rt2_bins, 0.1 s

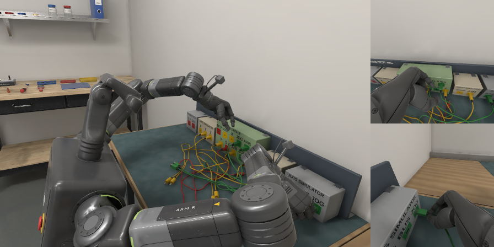R 652 -304 40, 57 -4 -82, -7 -100 0, 0, tips 15 41 124, 16 56 125, 7 44 71, -10 40 63, -21 40 56. L 616 42 203, 23 -46 -85, -89 -45 0, 14, tips 15 -26 125, 15 -67 125, 6 -43 74, -10 -40 66, -21 -39 60. Base. Camera 55 -642 531, 44 83 -35, 89 -46 2

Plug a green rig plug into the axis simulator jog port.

0 130 129 128 128 128 128 255 128 129 127 128 127 127 128 128 127 128 128 128 128 128 128 128 128 128 128 128 128 218 128 128 128 128 128 128 128 128 128 128 128 128 128 128 128 128 128 128
